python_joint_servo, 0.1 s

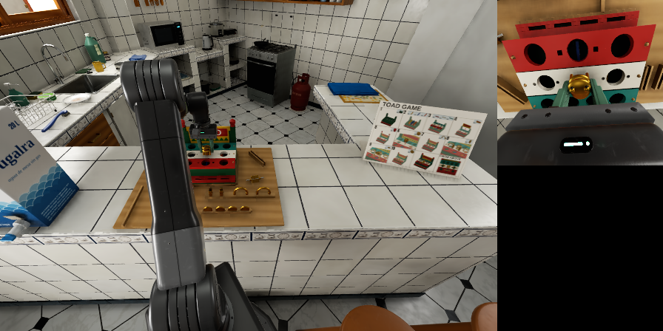R joints 19 49 62 0 69 12, 616 -262 122, -1 0 -100, 51 86 0, 38. Torso joints 538. Base. Head -32 42. Camera -96 -45 675, 63 -39 -67, -53 -85 0
arm.servo_j([0.334, 0.862, 1.082, -0.001, 1.204, 0.203])
arm.gripper.move(0.038)
torso.move(0.538)
base.move(0.000, 0.000, 0.000)
head.move(-0.555, 0.734)

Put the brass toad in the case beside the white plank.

arm.servo_j([0.335, 0.870, 1.087, -0.001, 1.192, 0.203])
arm.gripper.move(0.028)
